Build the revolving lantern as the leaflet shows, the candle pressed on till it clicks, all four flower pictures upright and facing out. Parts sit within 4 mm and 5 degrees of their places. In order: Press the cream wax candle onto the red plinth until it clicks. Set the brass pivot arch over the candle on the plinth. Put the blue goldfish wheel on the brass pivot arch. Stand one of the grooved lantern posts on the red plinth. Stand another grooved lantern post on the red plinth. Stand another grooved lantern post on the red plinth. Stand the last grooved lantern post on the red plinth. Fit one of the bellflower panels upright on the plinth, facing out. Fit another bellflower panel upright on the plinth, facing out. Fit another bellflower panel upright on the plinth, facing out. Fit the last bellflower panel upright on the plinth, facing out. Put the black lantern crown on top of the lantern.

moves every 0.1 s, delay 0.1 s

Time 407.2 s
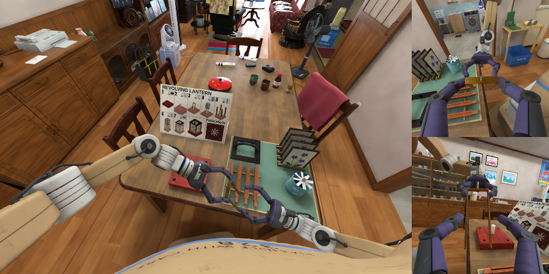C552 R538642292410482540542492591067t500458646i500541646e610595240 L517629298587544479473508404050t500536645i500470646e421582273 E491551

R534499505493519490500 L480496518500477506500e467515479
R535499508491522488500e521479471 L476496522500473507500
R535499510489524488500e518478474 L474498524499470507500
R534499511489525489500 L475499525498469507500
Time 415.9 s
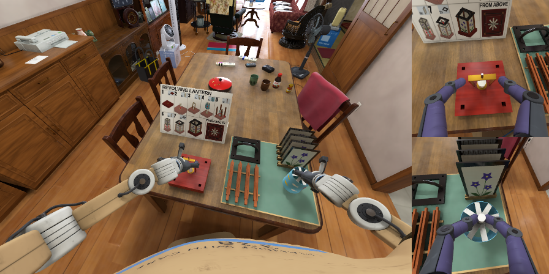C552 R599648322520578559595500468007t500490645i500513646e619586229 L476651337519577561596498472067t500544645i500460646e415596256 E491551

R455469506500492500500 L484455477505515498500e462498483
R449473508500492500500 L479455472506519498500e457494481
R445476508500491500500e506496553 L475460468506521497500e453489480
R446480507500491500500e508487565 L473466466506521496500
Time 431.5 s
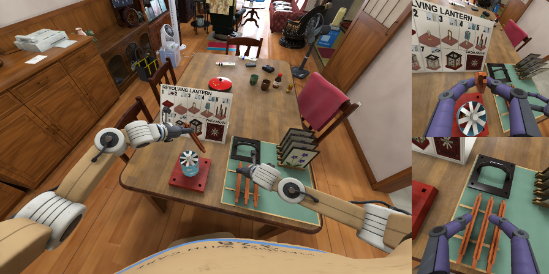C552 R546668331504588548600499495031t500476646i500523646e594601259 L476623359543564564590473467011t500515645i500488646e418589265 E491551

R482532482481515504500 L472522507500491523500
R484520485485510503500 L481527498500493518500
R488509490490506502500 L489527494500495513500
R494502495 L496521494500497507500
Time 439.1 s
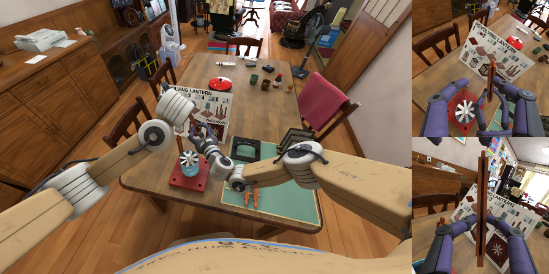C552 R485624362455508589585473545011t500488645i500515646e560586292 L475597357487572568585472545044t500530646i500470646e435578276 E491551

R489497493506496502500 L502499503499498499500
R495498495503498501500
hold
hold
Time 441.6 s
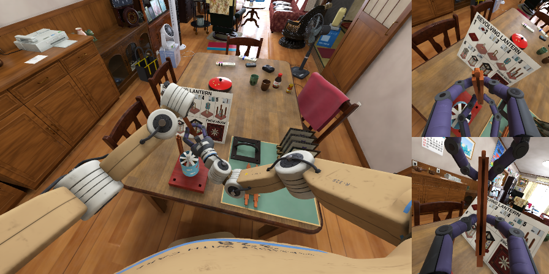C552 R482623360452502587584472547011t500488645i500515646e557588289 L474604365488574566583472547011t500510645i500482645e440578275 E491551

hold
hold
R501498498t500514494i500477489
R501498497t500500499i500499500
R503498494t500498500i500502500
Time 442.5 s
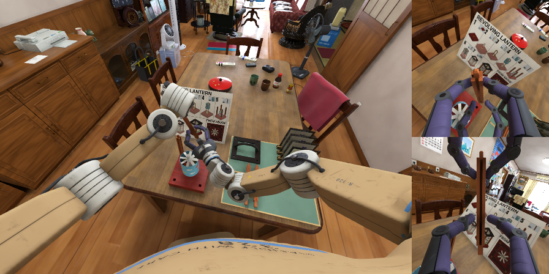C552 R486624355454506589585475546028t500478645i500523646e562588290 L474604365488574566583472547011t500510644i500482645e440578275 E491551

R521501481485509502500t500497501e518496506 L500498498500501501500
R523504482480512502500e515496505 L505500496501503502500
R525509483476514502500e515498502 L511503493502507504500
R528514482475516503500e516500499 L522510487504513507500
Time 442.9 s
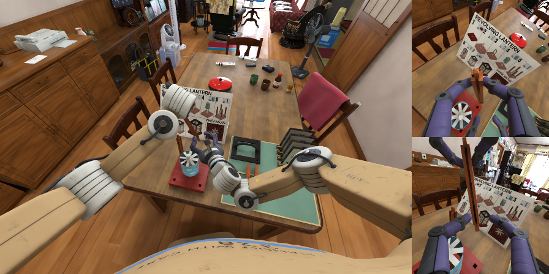C552 R497627348468531590592489537032t500475646i500524647e570586292 L477605364489573568586474543011t500510644i500482645e440579275 E491551

R530520481475516503500e517504495 L531518482506519510500
R532526479475516502500e521508489 L536526479508524512500
R534530478477515502500e524513482 L536533479509527512500
R534532478479514501500 L531538481510527511500
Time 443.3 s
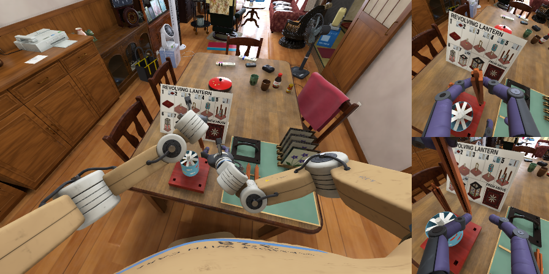C552 R511638340485560578598502517032t500475646i500524647e579589288 L492615357500564577599487510011t500510644i500482645e437584271 E491551

R535535478480513501500 L525544483510525510500
R535535480483512501500 L515541489509520507500
R537538480485511500500 L509538493507515505500
R536537481487510500500 L503525496504508502500
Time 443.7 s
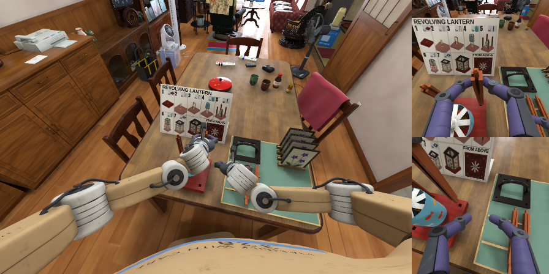C552 R526655331497579561600505498032t500475646i500524647e588598271 L500633353517555582598500480011t500510644i500482645e435588268 E491551

R536536482488510499500e508512463 L500514498
R536536482489509499500e505509467
R533532484491508499500e502507472 L499500499
R528527486492507499500e498506479
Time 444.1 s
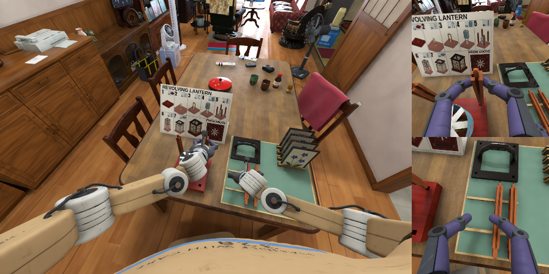C552 R542671324505588548599503484032t500475646i500524647e590603257 L500637352519554582597500478011t500510644i500482645e436589267 E491551

R523521489493506498500e497504486
R515514492496504499500e498502492
R509508495
hold
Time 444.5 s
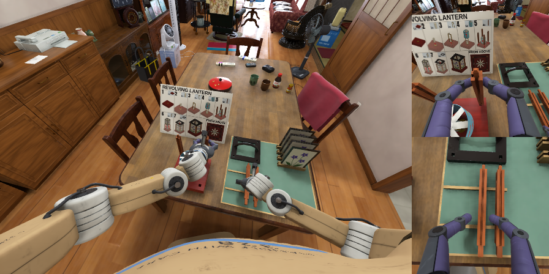C552 R549678321509591541598500478032t500475646i500524647e590604252 L500637352519554582597500478011t500510644i500482645e436589267 E491551

R501500499
R499499499
hold
hold
hold
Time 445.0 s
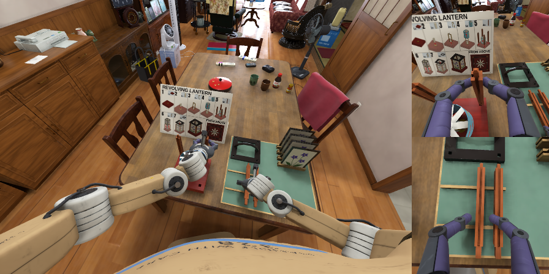C552 R550679321509591541598500478032t500475646i500524647e590604252 L500637353519554582597500478011t500510644i500482645e436589267 E491551

R499498499 L499499499
hold
R499498499
hold
R499498499
hold
L498499499
L497501499
L496503499
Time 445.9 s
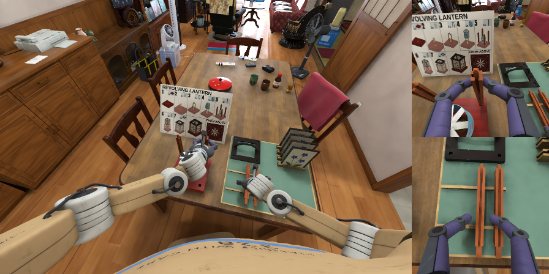C552 R550679321509591541598500478032t500475646i500524647e590604252 L500638353519554582597500478011t500510644i500482645e436589267 E491551

L496503499t500475485i500541475
L498503499
L499503499
L499502499
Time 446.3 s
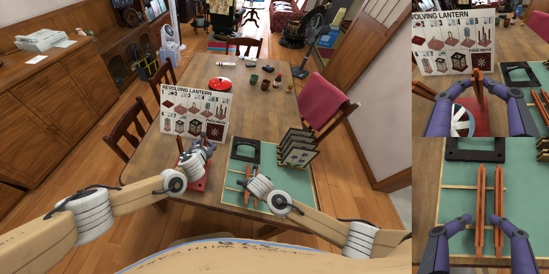C552 R550679321509591541598500478032t500475646i500524647e590604252 L499640353518554582598500478011t500510644i500482645e436589266 E491551

L499501499
L499501499
L501501499500500501500
L502501499499500502500
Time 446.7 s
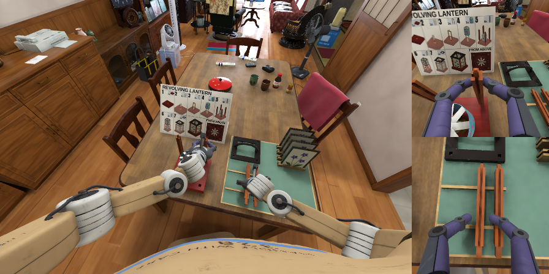C552 R550679321509591541598500478032t500475646i500524647e591604252 L499641353518554582597501478011t500510644i500482645e437589266 E491551

L502501499
L500502499
L499503499
L499504499
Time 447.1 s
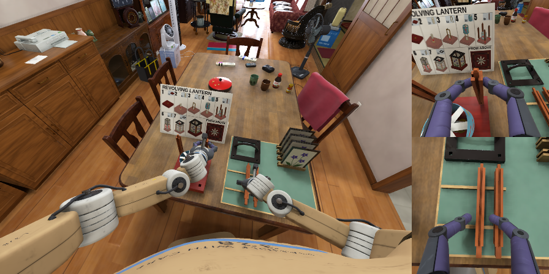C552 R550679321509591541598500478032t500475646i500524647e590604252 L500642353518555582597502478011t500510644i500482645e439589266 E491551

L499504499
L499503499
L499503498e503498502
L499503498e503497503
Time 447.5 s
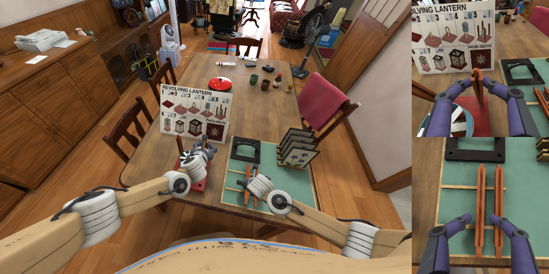C552 R550679321509591541598500478032t500475646i500524647e590604252 L500645353518555582597502478011t500510644i500482645e440589266 E491551

L499503499e503497503
L499504499e503497503
Le503498503
hold
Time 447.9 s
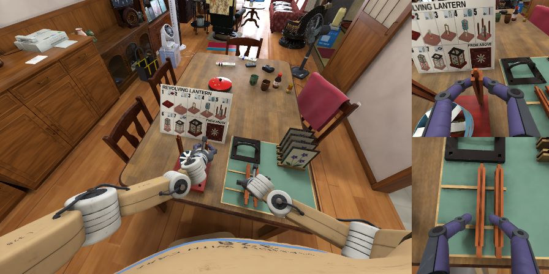C552 R550679321509591541598500478032t500475646i500524647e590604252 L500647353518555582597502478011t500510644i500482645e440588267 E491551

hold
R499506502t500505500i500494500
R500513504
R500514505t500505500i500494500
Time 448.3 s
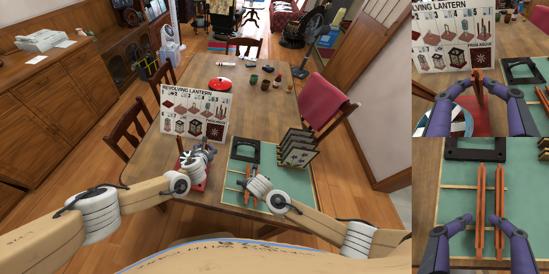C552 R550682322509591541598500478025t500479646i500520647e588604253 L500647353518555582597502478011t500510644i500482645e440588267 E491551

R500510503500499500500t500505500i500494500
R500505501t500505500i500494500
R499501500500500500500t500505500i500494500
Rt500505498i500492497
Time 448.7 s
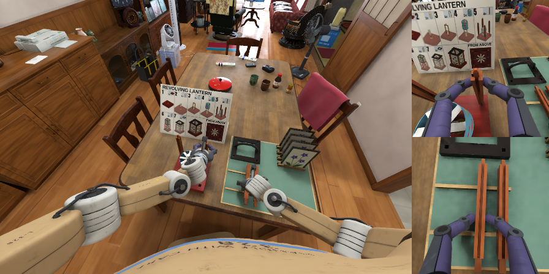C552 R550685323509591541598500479015t500484646i500516648e586605253 L500647353518555582597502478011t500510644i500482645e440588267 E491551

Rt500516492i500475487
Rt500526486i500462476
Rt500529484i500459472
Ri500459472
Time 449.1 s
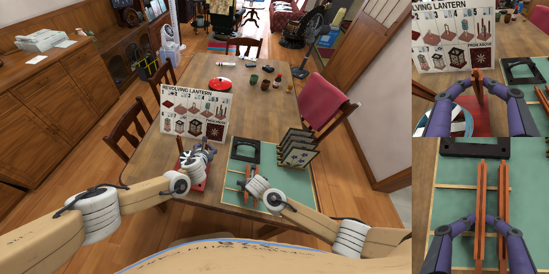C552 R550685323509591541598500479011t500486645i500514646e586605253 L500647353518555582597502478011t500510644i500482645e440588267 E491551

Rt500528484
hold
hold
R500494499 Lt500487494i500523490
R499488499501499500500 L499498498t500501500i500501500
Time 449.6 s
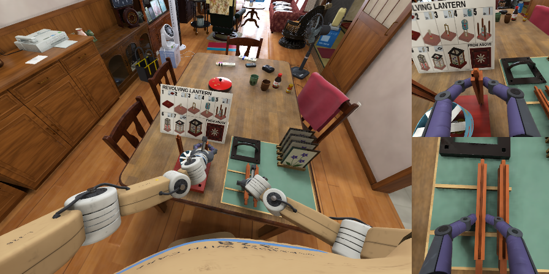C552 R550685323509591541598500479011t500486645i500514646e587605253 L500647353518555582597502478011t500510644i500482645e440588267 E491551

R497480499502497501500 L499494496t500502500i500498500
R493473500504495502500 L498489494500501500500t500503500i500496500
R489463502507491503500e520494500 L495481495502505499500t500513500i500490500e478504499
R484456502509487504500e525491500 L492474498503510497500t500519500i500486500
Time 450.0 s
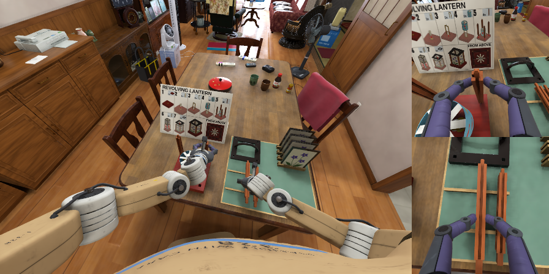C552 R548676323504589545599503484011t500486645i500514646e593603252 L499644352519555581597502476019t500514645i500479646e435589266 E491551

R479452501512483506500e526490498 L489468501504516495500t500514501i500492501
R475451500514480508500e526488497 L486463504506521494500t500506501i500498501
R472450499515477509500e526487497 L482462502506525492500i500501500
R471452498514476510500e525486500 L480464498505527491500
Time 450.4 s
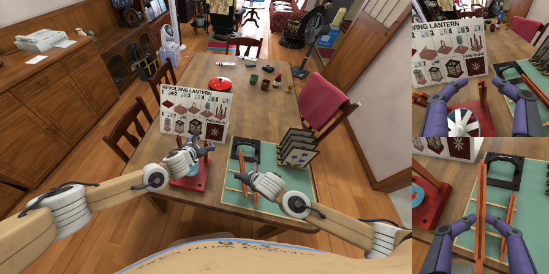C552 R538655325483579559598513511011t500486645i500514646e604598251 L495630352542547577588498453045t500530646i500469647e415585268 E491551

R470453495514475510500e525484504 L477467491504529490500
R470457491514475510500e523482508 L477471485503529490500
R470458488513473511500e522481510 L476472480503529490500
R471463486512473512500e518482512 L477476477502528490500
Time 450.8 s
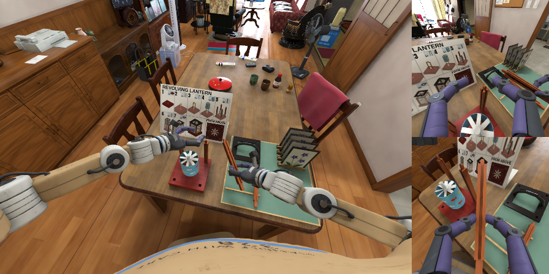C552 R525636322451562561585520549011t500486645i500514646e614591254 L487617348575535556562492422044t500530646i500470646e397576268 E491551

R471468483511473512500 L478479474500528489500
R472473481509472511500 L480481471499528489500
R475479479508473511500 L481484469498528490500
R478486480507475510500 L484487468498527490500
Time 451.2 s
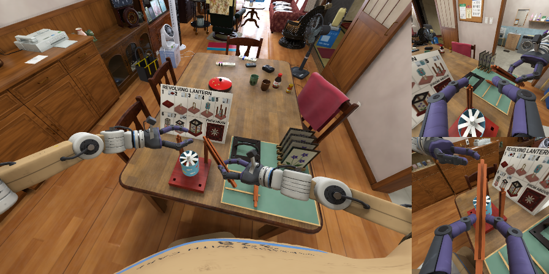C552 R513623315421544543556522580011t500486645i500514646e618586259 L479609336595523523526486404044t500530646i500470646e392569270 E491551

R482491482505479509500 L490490466497527490500
R487494485503483507500 L496492466496526491500
R491496489502488505500 L502495470496522493500
R495498492502492503500 L507497476497517495500
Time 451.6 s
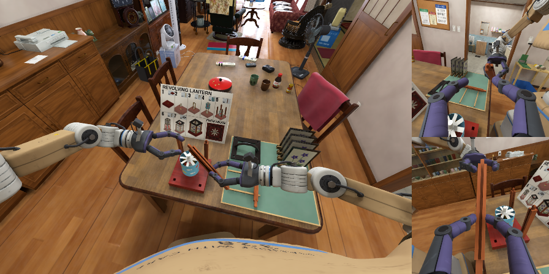C552 R505619307408532522529521593011t500486645i500514646e617585263 L476605321599510486488481403044t500530646i500470646e399564276 E491551

R497499495 L510498483499510497500
L509498490500504499500
L505499494
hold
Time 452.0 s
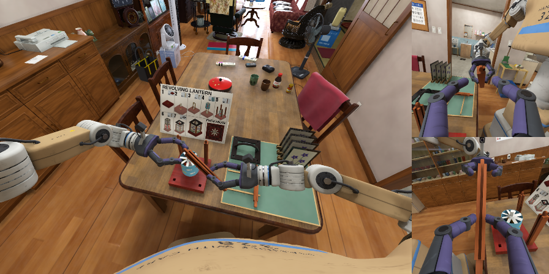C552 R504619306406530518524520595011t500486645i500514646e616585263 L480605315596506474476480405044t500530646i500470646e403564278 E491551

hold
hold
L505499496499500499500t500495500i500504500
L511499494499499499500
L515499492t500495500i500504500
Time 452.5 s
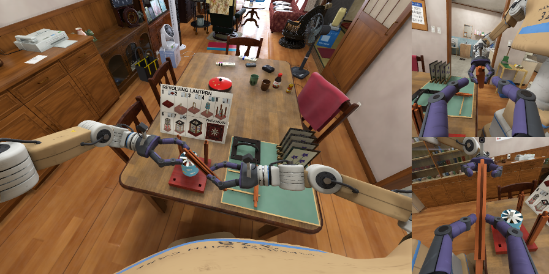C552 R504619306406530518525520595011t500486645i500514646e616586263 L481605314597505474476479405039t500528646i500472646e403565278 E491551

L515499493t500495500i500504500
L512499494t500495500i500504500
L509499495t500495500i500504500
Lt500495500i500504500
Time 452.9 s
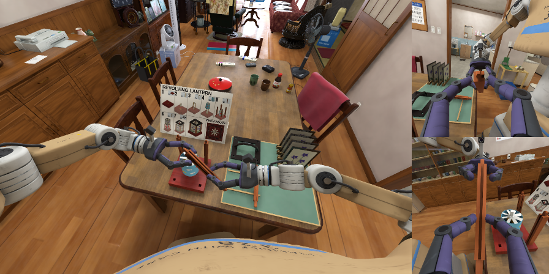C552 R504619306406530518525520595011t500486645i500514646e616585263 L487605313597505475476479405028t500521646i500476646e404567277 E491551

Lt500495500i500504500
Lt500495500i500504500
Lt500495500i500504500
Lt500495500i500504500
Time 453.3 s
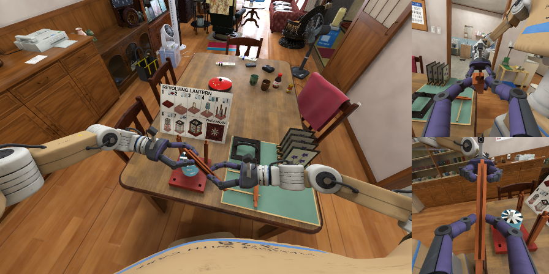C552 R504619306406530518525520595011t500486645i500514646e616585263 L488605312597505475477479405017t500515646i500481646e404567277 E491551

Lt500499500i500500501
Lt500489495i500516494
Lt500479488i500532483
Lt500472482i500542473
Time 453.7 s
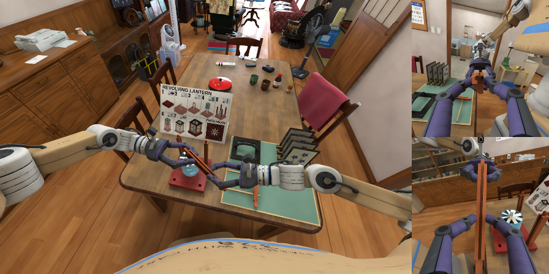C552 R504619306406530518525520595011t500486645i500514646e616586263 L488606312597505475477479405012t500512645i500483646e404567277 E491551

Lt500473483i500540474
R500499499 Lt500473484i500541474
Lt500474485
Rt500521490i500466481
Rt500507497i500487495
R501498498t500499500i500501500
R505497498t500497500i500503500
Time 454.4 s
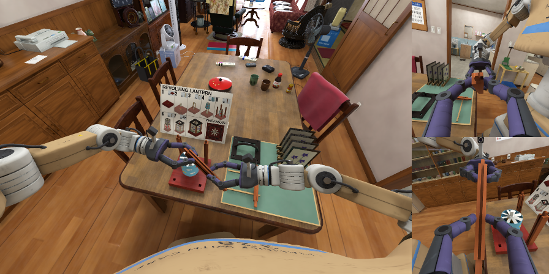C552 R504619306406530518525520595013t500485645i500514647e616585263 L488606312597505475477479405011t500511645i500483646e404567277 E491551

R509496497t500496500i500505500
R516492497500503499500t500492500i500508499 L499497498500498500500
R524489498499507497500i500507500 L499496498500495502500
R532490500499511494500i500504500 L495495496501490504500
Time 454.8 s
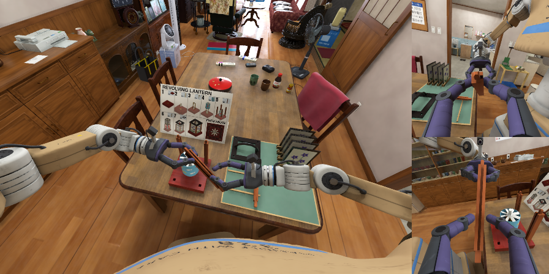C552 R510617305407531521528520594027t500478646i500521646e622580260 L488605312597505477479479405011t500510645i500483646e401568275 E491551

R537495502499515492500 L490494493502485506500
R540503505498520491500 L481497490502481508500e453505461
R541512508497524489500 L472501488501477510500e451501454
R540523509496526488500 L465508487500475511500
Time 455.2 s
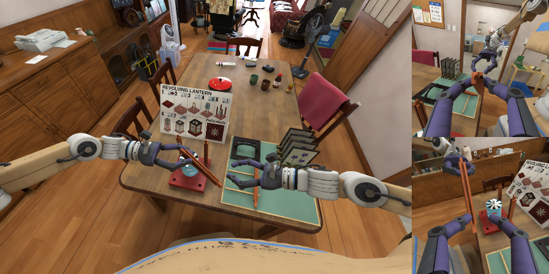C552 R527617308419543541552518584031t500476646i500523647e631570253 L483605310599516500504480402011t500510645i500483646e382570260 E491551

R538532509495527489500 L463516487499474512500
R536539509493527489500 L465523489497475513500
R534543509492527489500e484526483 L467526492496475513500
R530546508491527490500e477534483 L472525496495475513500
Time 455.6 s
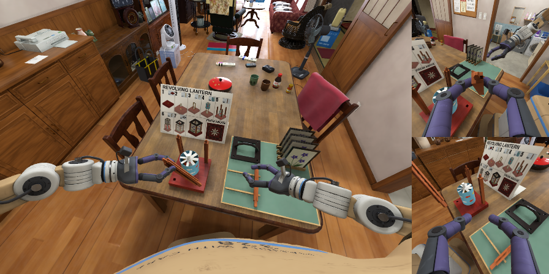C552 R543632314447558562581513557031t500476646i500523647e629576246 L468613307587535535543482411011t500510645i500483646e370569241 E491551

R526549506490527490500e469539483 L478523500495475514500
R522550505489527491500e462541486 L485520505494475514500
R518552505489527492500e456541490 L491518512493474513500
R513553504488526494500e452538496 L498516521492474513500
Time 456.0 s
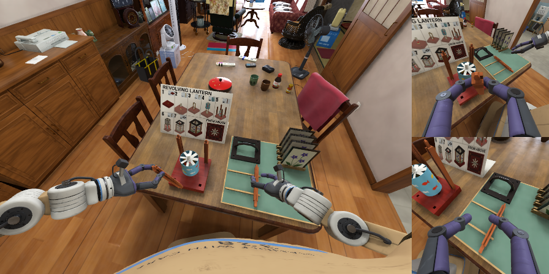C552 R555653317481573566598508520031t500476646i500523647e615591240 L458623309561553558574487435011t500510645i500483646e371572238 E491551

R509551503488525495500e451533502 L504514528492475513500
R505543502490521496500e457525506 L508513532493477512500e540527535
R502535501492516497500e464518508 L510514532494480510500e547530528
R501523500494511498500 L510514526496484508500e543528518
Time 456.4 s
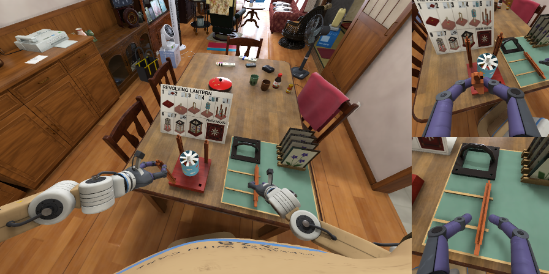C552 R560673318506583556599502487031t500476646i500523647e598602241 L458630321529568567594495465011t500510645i500483646e386583250 E491551

R500513499497507499500 L508513518497489505500e534521510
R500505499499504500500 L506511509e521513503
L503507504500498501500e510506500
L501504500t500475486i500542473
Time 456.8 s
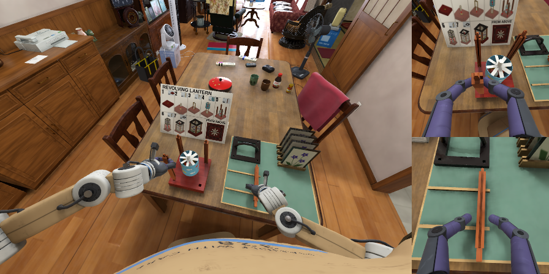C552 R560679318511585552598500478031t500476646i500523647e594603242 L460636327516572567598499478011t500510645i500483646e395589251 E491551

R499499499
L500498500
hold
hold
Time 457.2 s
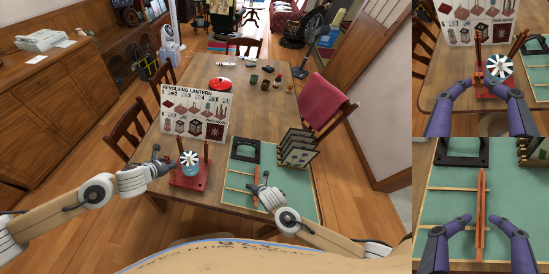C552 R560679318511585552598500478031t500476646i500523647e594604242 L460637328515572568598500478011t500511645i500483646e395589252 E491551

L500499499
hold
R501499499
hold
hold
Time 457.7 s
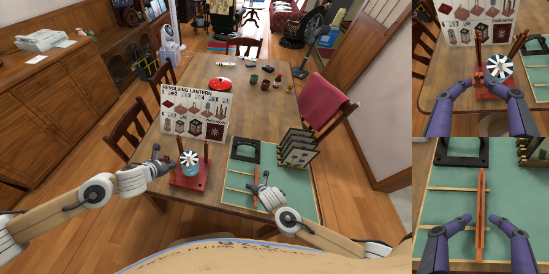C552 R560679318511585552598500478031t500476646i500523647e594604242 L460637328515572568598500478011t500511645i500483646e395589252 E491551

hold
L500500499500502501500
L499502500500504502500
L499503500500504501500e500502496
L500503500e502505494
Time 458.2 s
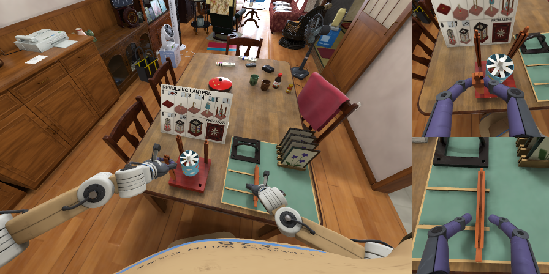C552 R560679318511585552598500478031t500476646i500523647e594603242 L460638328516572567597502475011t500511645i500483646e395589251 E491551

L500503499501501500500e503505495
L500503499e503505496
L500502499e503505496
L500502499e504504496
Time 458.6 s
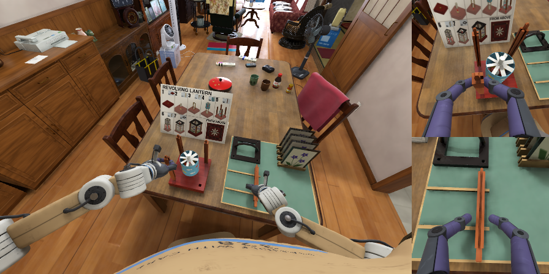C552 R560679318511585552598500478031t500476646i500523647e594604242 L460640328517572567596502473011t500511645i500483646e396591249 E491551

Le504503496
L500501499
R500499500 L500502499
L500503498
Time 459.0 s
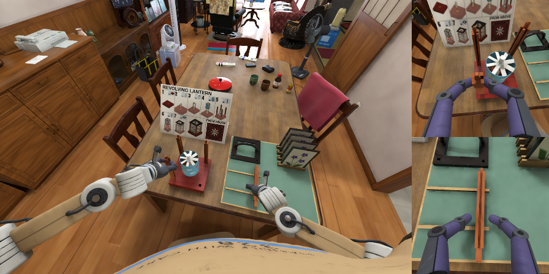C552 R560679318511585552598500478031t500476646i500523647e594604242 L460641328517572567596502473011t500511645i500483646e397593248 E491551

L500503498
L500504499
L500504499
L500504499
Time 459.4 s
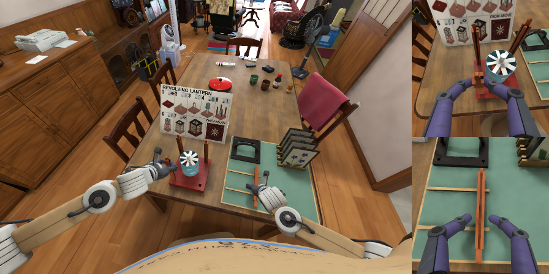C552 R560679318511585552598500478031t500476646i500523647e594604242 L460643328517572567596502473011t500511645i500483646e397593247 E491551

L500503499
L500503499
L500504499
L500504499
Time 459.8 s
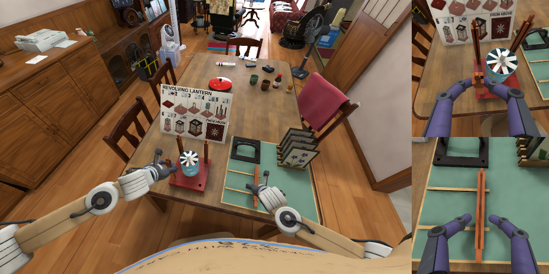C552 R560679318511585552598500478031t500476646i500523647e594604242 L460645328517572567596502473011t500511645i500483646e397593247 E491551

L500503499
hold
hold
R500506502t500504500i500495500
